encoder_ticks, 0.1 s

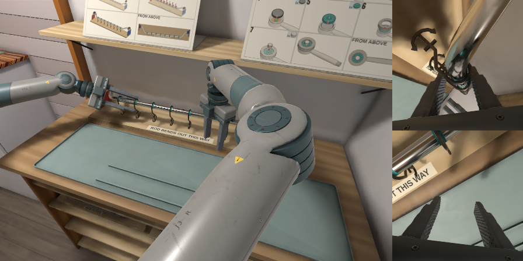R joints 108 19 -114 63 -67 82 69, 755 -159 99, 0 0 -100, -50 -87 0, 64. L joints 79 53 -81 83 -51 35 -100, 794 233 114, 51 -76 -40, 72 13 68, 45. Torso joints 614. Base. Camera 213 -340 599, 71 33 -63, 45 -89 3
3273,2262,754,2767,1284,2979,2835,64,2944,2655,1130,2995,1470,2441,910,45,614,0,0,2048

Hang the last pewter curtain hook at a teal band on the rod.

3273,2262,754,2767,1285,2980,2835,64,2954,2656,1111,2995,1485,2432,899,35,614,0,0,2048
